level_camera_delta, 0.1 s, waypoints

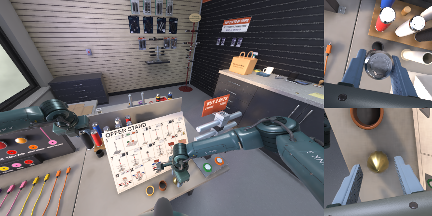R 73 595 252, -1 100 -1, -37 1 93, 50. L -387 399 371, -15 91 38, 92 0 38, 36. Base. Head 1 34. Camera 625, 0 56 83, 100 0 0

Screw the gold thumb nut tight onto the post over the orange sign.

R500516500499501500500 L500499500499500500464 B500500499 E498500
